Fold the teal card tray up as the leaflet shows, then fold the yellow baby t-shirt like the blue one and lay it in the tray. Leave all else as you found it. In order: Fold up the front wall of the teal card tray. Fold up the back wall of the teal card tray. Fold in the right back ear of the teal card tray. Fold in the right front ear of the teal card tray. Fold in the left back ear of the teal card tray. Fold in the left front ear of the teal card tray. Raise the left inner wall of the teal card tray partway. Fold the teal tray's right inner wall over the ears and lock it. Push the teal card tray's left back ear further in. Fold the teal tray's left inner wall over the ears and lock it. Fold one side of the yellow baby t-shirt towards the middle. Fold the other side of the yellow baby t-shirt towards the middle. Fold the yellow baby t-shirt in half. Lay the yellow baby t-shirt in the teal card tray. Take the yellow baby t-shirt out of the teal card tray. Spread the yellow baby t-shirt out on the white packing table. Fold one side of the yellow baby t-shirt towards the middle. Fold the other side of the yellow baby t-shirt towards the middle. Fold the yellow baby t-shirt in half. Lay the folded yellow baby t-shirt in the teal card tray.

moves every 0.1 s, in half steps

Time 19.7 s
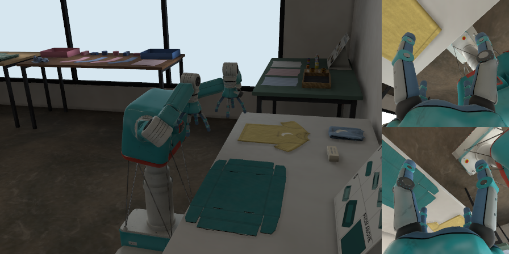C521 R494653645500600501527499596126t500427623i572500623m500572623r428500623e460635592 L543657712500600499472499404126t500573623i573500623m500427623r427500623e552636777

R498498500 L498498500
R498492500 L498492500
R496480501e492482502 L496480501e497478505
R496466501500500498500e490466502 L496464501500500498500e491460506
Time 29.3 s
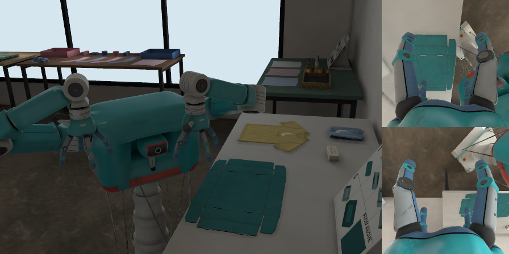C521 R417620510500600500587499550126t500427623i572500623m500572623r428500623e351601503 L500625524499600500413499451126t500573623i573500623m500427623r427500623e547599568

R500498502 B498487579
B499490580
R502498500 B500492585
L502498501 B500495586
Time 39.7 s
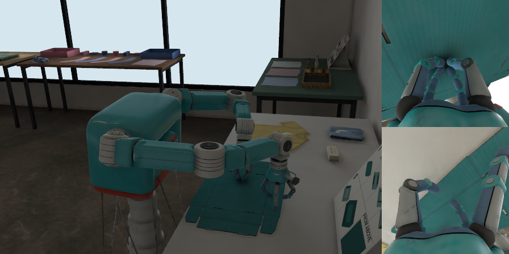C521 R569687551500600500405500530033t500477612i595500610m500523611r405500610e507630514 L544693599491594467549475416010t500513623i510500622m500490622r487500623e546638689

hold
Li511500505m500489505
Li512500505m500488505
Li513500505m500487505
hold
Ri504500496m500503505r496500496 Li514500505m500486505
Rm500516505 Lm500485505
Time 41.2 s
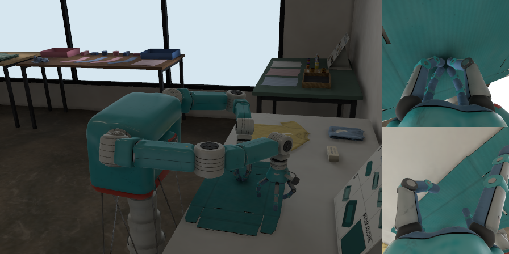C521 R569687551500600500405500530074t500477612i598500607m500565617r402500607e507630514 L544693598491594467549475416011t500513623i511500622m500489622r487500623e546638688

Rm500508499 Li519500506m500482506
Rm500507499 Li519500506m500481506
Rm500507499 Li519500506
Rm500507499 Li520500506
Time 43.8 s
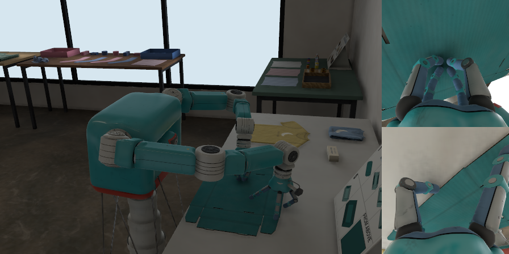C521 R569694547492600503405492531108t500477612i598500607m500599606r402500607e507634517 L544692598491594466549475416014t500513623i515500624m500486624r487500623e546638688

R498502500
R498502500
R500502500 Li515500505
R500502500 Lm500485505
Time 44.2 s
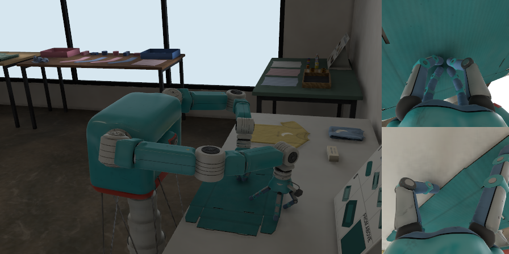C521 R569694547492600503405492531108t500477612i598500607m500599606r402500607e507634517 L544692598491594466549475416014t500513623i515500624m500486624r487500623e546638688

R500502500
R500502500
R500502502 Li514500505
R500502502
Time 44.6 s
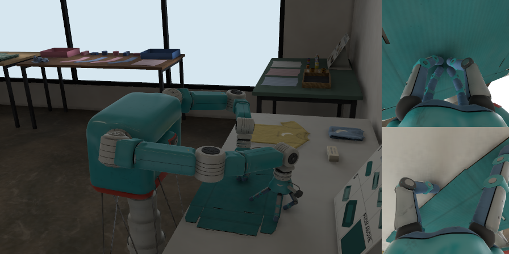C521 R569695547492600503405492531108t500477612i598500607m500599606r402500607e507635517 L544692598491594466549475416014t500513623i515500624m500486624r487500623e546638688

R500502500 Lm500486504
R498502500
R498502500 Li513500504
R500498500
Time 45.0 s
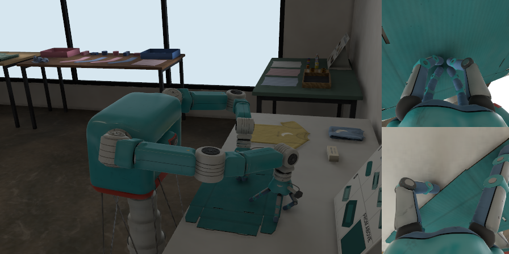C521 R569696547492600503405492531108t500477611i598500607m500599606r402500607e507635517 L544692598491594466549475416014t500513623i514500624m500485624r487500623e546638688

Lm500487504
Rt500499500
Li512500504m500488504
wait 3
R499498502 Li511500504m500489504
hold
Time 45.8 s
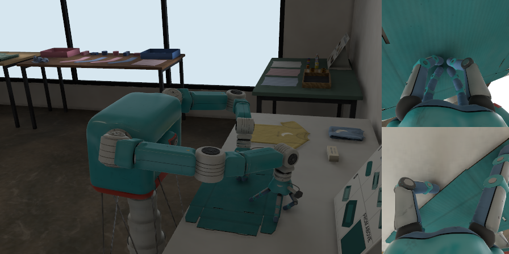C521 R569696547492600503405492531109t500477611i598500607m500599606r402500607e507635517 L544692598491594466549475416014t500513623i514500624m500485624r487500623e546638688

R496498501
R496498501
R496498501 Li510500504m500490504
R497498503
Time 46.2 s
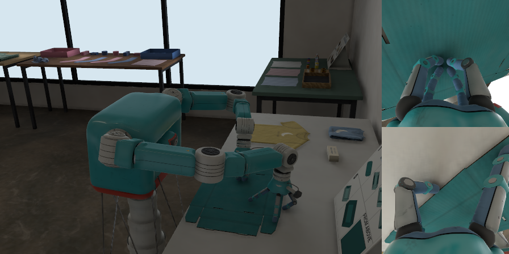C521 R568696547492600503405492531109t500477611i598500607m500599606r402500607e507635516 L544692598491594466549475416014t500513623i514500624m500485624r487500623e546638688

R494498501
Li510500503
R496498501 Lm500491503
R495498503 Li509500503
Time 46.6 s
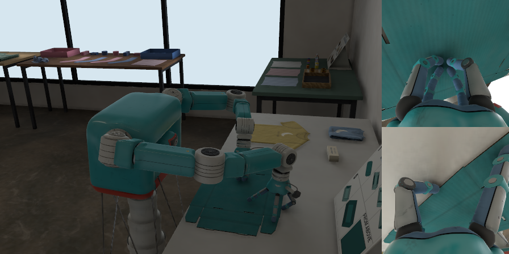C521 R567696547492600503405492531109t500477611i598500607m500599606r402500607e506635515 L544692598491594466549475416014t500513623i515500623m500486624r487500623e546638688

hold
R497498503
R495498503
Li508500503m500492503
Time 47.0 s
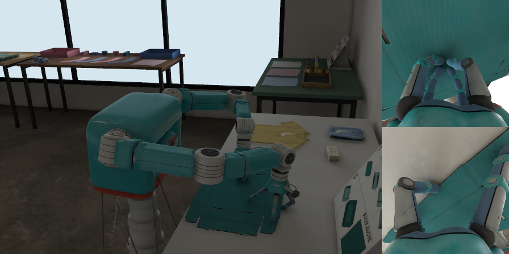C521 R566696547492600503405492531110t500475612i598500607m500599606r402500607e506635514 L544692598491594466549475416014t500513623i515500623m500486623r487500623e546638688

R494500501
R500498500
hold
Li507500503m500493503
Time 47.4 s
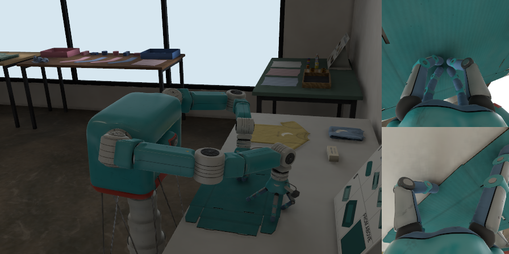C521 R567696547492600503405492531110t500476611i598500607m500599606r402500607e506635514 L544692598491594466549475416014t500513623i514500623m500486623r487500623e546638688

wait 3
Rt500493501i498500502m500467517r502500502 Li506500503
R500496500m500462517 Lm500494503
R502494500t500492504
R504492499t500492505m500481503
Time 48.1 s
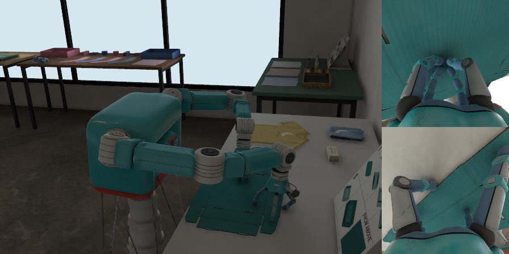C521 R567695547492600503405491531088t500469613i596500608m500570621r404500608e506635514 L544692598491594466549475416014t500513623i514500624m500486624r487500623e546638688

R504494499m500483502 Li505500503
R504492499m500485501
R502492500t500497502m500486501 Lm500495503
R502492501t500498502m500487501
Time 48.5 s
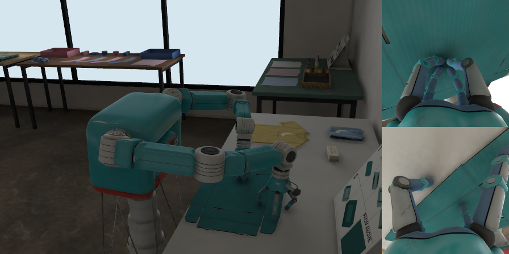C521 R567694547492600503405491531076t500463617i596500609m500553623r404500609e506634515 L544692598491594466549475416014t500513623i514500624m500486624r487500623e546638688

R502490500m500488498
R502490500m500488495 Li505500502
R502492500m500488491 Lm500495502
R500494500m500488490
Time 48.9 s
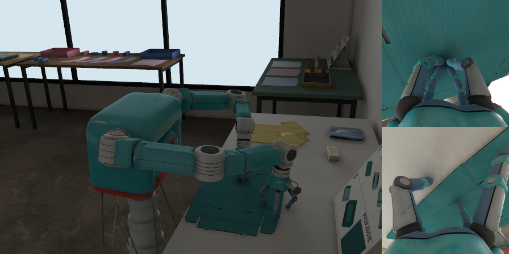C521 R568692547492600503405492531062t500462619i596500609m500537618r404500609e506633515 L544692598491594466549475416013t500513623i514500624m500486624r487500623e546638688

Rt500505498m500496500
R500496500t500517492i498500502m500485497r502500502 Li505500502
Rt500503496i500500499m500497497r500500499
Rt500499497m500501496 Lm500495502
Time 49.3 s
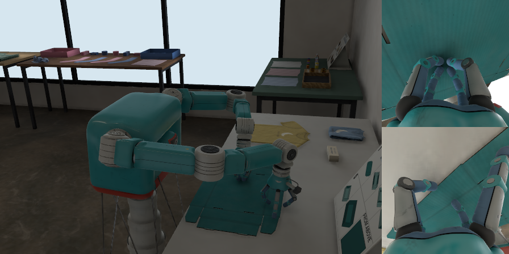C521 R568692547492600503405492531039t500473613i595500610m500525614r405500610e506633515 L544692598491594466549475416013t500513623i514500624m500486624r487500623e546638688

Rt500496498i501500499m500504497r499500499
Rt500501497m500502499
Rt500503498 Li504500502
Rt500506499i501500499m500489495r499500499
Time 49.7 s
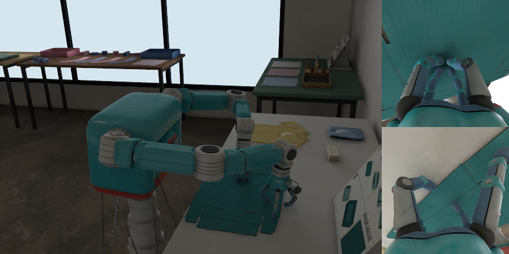C521 R568692547492600503405492531045t500470611i594500611m500529611r406500611e506633515 L544692598491594466549475416013t500513623i514500623m500486623r487500623e546638688

Rt500500501i502500498m500500501r498500498
Rt500503499m500494498
Rt500499500i503500497m500505502r497500497
Lm500496502
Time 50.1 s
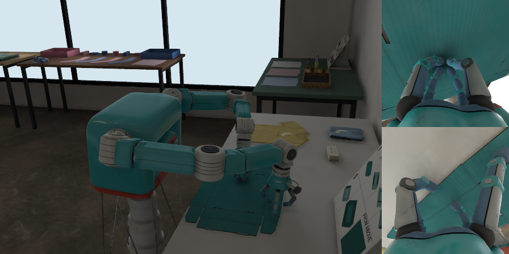C521 R568692547492600503405492531038t500473611i593500611m500524610r407500611e507633515 L544692598491594466549475416013t500513623i514500623m500486623r487500623e546638688

Ri502500498r498500498
R500500500
R500500500500500502500 Li504500501
R502502500i502500498r498500498
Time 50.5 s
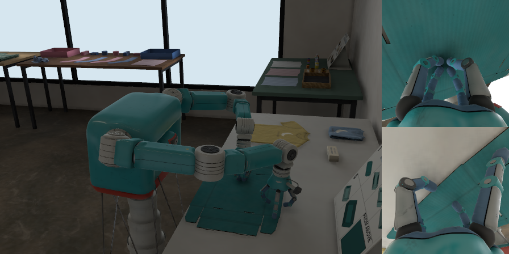C521 R568692547491600503405491531043t500472611i593500612m500528611r407500612e507633515 L544692598491594467549475416013t500513623i514500623m500486623r487500623e546638688

R502504500500500502500
R502504500501500504500i502500498r498500498 Li504500502m500495502
R500504500i502500498r496500496 L499512502
R502504500500500502500i502500498
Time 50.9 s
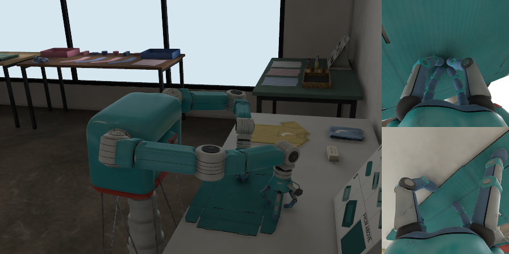C521 R568693547489599503405489530043t500472611i591500613m500528611r408500613e507634517 L543693598491594467549475416012t500513623i513500622m500487623r487500623e546638688

R502504500500500502500
R500504500501500504500
R500504500 Li504500503m500494503
R500504500500500502500
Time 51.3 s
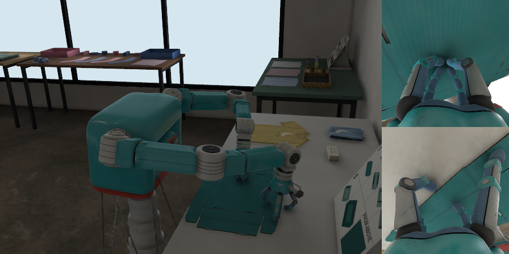C521 R568695547487599504406487530043t500472611i590500614m500528611r408500612e507635520 L543693598491594467549475416012t500513623i513500622m500487623r487500623e546638688

R500506500
R498506500 Li505500503
R498504500
R500498500i505500496r496500496
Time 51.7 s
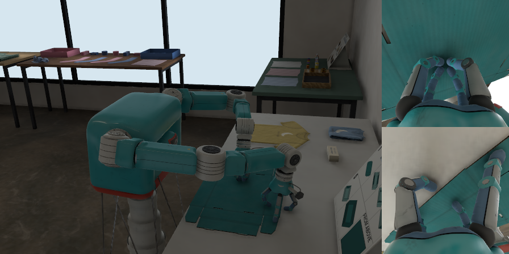C521 R568696547487599504406486530043t500472611i590500614m500528611r407500612e507635520 L544693598491594467549475416012t500513623i513500623m500487623r487500623e546638688

Rr495500496 Li506500503m500493503
Ri505500496r495500495
Ri504500497r497500497
Rr497500497 Lm500493504
Rr498500498
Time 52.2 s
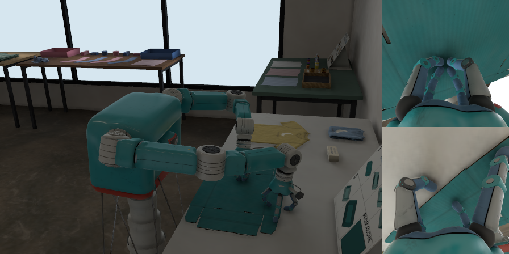C521 R568696547487599504406486530043t500472611i595500610m500528611r406500611e507635520 L544693598491594467549475416012t500513623i513500623m500487623r487500623e546638688

Rr498500498 Li507500504
R498498500 Lm500492504
hold
R496498501r498500498
R496500501
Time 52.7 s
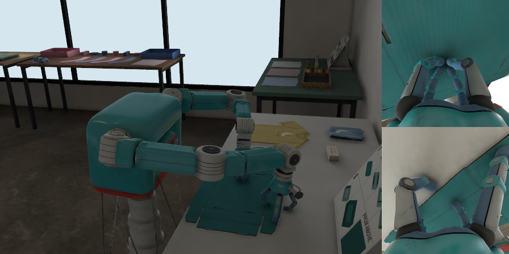C521 R568696547487599504406486530043t500472611i595500610m500528611r407500611e507635520 L544692598491594467549475416012t500513623i512500623m500488623r487500623e546638688

R496500501r498500498 Lm500491503
R496498501r499500500 Li508500503
R494498501r499500499
hold
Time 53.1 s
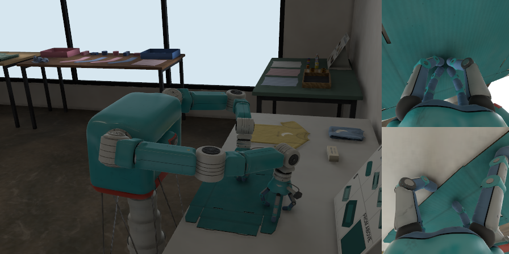C521 R567696547487599504406486530043t500472611i595500610m500528611r406500611e507635518 L544693598491594467549475416012t500513623i512500623m500487623r487500623e546638688

R496498501r496500496
R496498501r497500498
R494498501 Li509500503m500490503
Lm500490504
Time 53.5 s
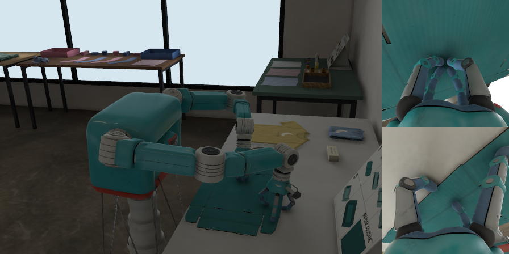C521 R566696547487599504406486530043t500472611i595500610m500528611r403500608e507635517 L544693598491594467549475416012t500513623i513500623m500487623r487500623e546638688

R497498503 Li509500504
R497498503
R494500501
R494500501
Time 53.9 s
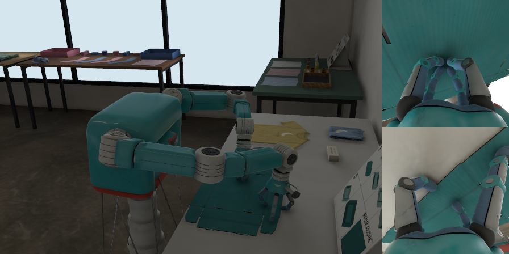C521 R566696548487599504406487530044t500470611i595500610m500528611r403500608e507635516 L544693598491594467549475416012t500513623i513500623m500487623r487500623e546638688

R494500501
R500498500t500502500 Lm500489504
Li510500504
Rt500503500
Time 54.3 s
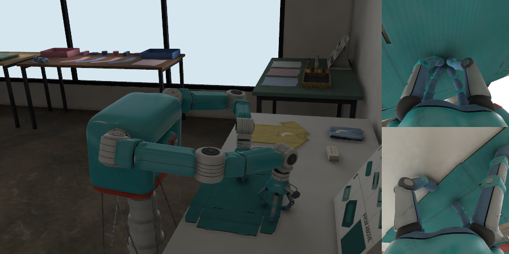C521 R566695548487599504406486530044t500471611i595500610m500528611r403500608e507635516 L544693598491594467549475416012t500513623i513500623m500487623r487500623e546638688

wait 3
R496500501 Lm500489505
Li511500505m500488505
R496498501t500503499
R497496503
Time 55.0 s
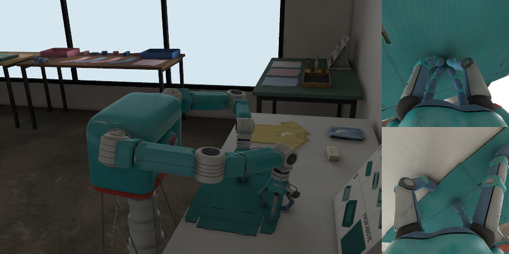C521 R565695548487599504406487530044t500471612i595500610m500528611r403500608e507635516 L544693598491594467549475416012t500513623i513500623m500487623r487500623e546638688

R497494503
R497492503
R495490503
R495488503t500504498 Li512500504
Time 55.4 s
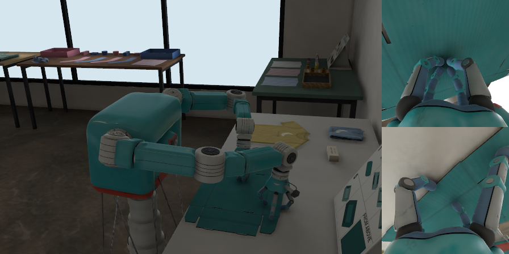C521 R565694548487599504406486530045t500470612i595500610m500528611r403500608e506635515 L544693598491594467549475416013t500513623i513500623m500487623r487500623e546638688

R495486503
R496484501t500501499 Lm500488504
R498486500t500498500
R496486501t500498501
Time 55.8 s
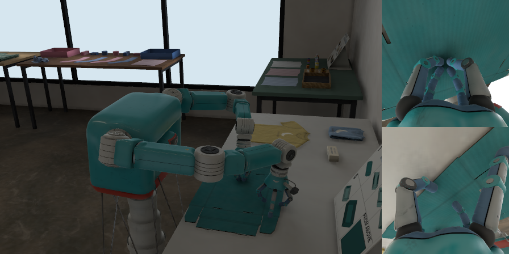C521 R564692548487599504406486530042t500473610i595500610m500528611r403500608e506633514 L543693598491594467549475416013t500513623i513500623m500487623r487500623e546638688

hold
Lm500487505
Li513500505
hold
R500498502
R506498507500496500500
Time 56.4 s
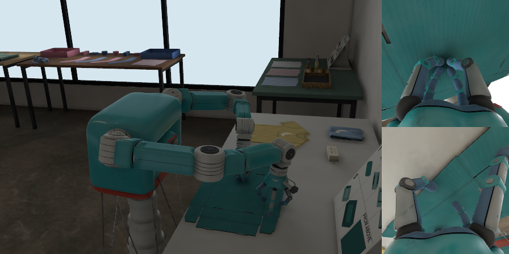C521 R564691549487599504406486530043t500472611i595500610m500528611r403500608e506633514 L543693598491594467549475416013t500513623i513500623m500487623r487500623e546638688

R511498512500490498500
R516498521499482496500
R519500528499476494500
R522500530499474494500
